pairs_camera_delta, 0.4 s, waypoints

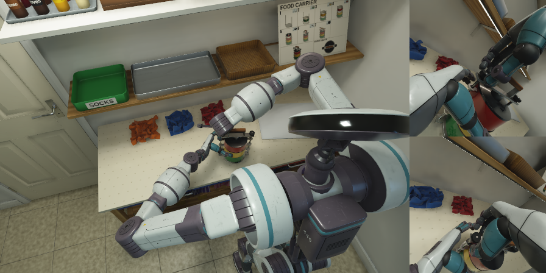R 88 -18 1254, 4 58 81, 25 -79 55, 42, tips 21 27 153, 34 89 154, 9 90 154. L 130 33 1325, 96 3 27, 14 81 -58, 119, tips 21 25 145, 30 -141 146, 5 -141 147. Base. Camera 2036, -2 -58 -81

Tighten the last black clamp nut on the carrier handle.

R: position x=-4 y=+0 z=+1 rotation rx=-0.9 ry=-10.7 rz=-14.6 grip=+1 thumb thumb_x=+0 thumb_y=+0 thumb_z=+0 index index_x=+0 index_y=+0 index_z=+0 middle middle_x=+0 middle_y=+0 middle_z=+0 | L: position x=+6 y=+0 z=+0 rotation rx=+0.1 ry=+1.3 rz=+1.9 thumb thumb_x=+0 thumb_y=-1 thumb_z=+0 index index_x=+0 index_y=+0 index_z=+0 middle middle_x=+0 middle_y=+0 middle_z=+0 | base forward=+0 left=+0 turn_left=+0.0
